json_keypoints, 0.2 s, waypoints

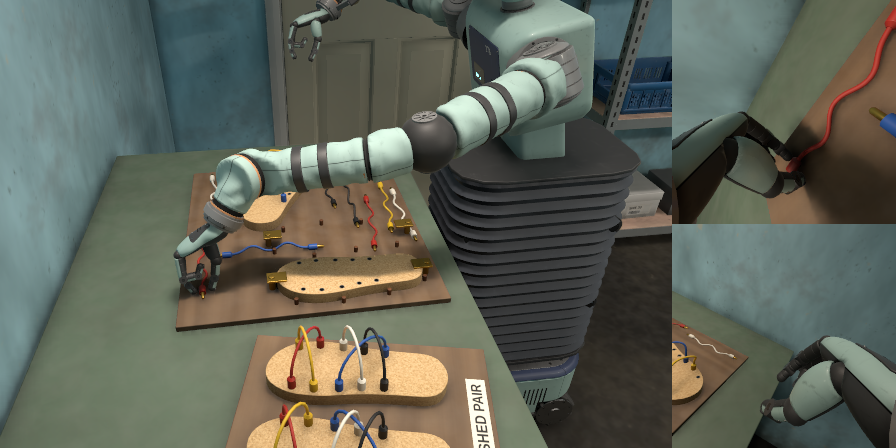R 513 -145 226, 15 44 -88, 99 0 16, 15, tips 13 20 105, 13 59 105, 5 37 62. L 729 420 24, -6 26 -96, -99 -13 3, 9, tips 13 -24 105, 13 -55 105, 6 -37 62. Base. Camera 593 1162 632, -10 -82 -56, -99 12 0
{"right": {"points": [495.6, -198.5, 331.7, 495.8, -145.5, 222.6, 530.4, -145.3, 228.4], "thumb": [12.5, 20.1, 104.6], "index": [12.9, 58.7, 105.2], "middle": [5.3, 36.7, 62.1]}, "left": {"points": [735.8, 388.7, 140.2, 714.5, 417.6, 24.8, 742.8, 421.4, 24.0], "thumb": [12.6, -24.3, 104.7], "index": [12.5, -54.6, 105.4], "middle": [5.6, -36.5, 62.1]}, "base": [0.0, 0.0, 0.000]}

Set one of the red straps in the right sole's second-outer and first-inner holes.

{"right": {"points": [495.5, -198.3, 331.7, 496.0, -145.3, 222.6, 530.2, -145.2, 228.3], "thumb": [12.7, 20.0, 104.6], "index": [12.9, 58.6, 105.1], "middle": [5.2, 36.6, 62.1]}, "left": {"points": [732.1, 403.8, 141.9, 715.4, 418.8, 23.2, 743.1, 422.4, 23.0], "thumb": [12.8, -23.8, 105.2], "index": [12.5, -53.7, 105.3], "middle": [5.6, -36.6, 62.3]}, "base": [0.1, 0.1, 0.000]}
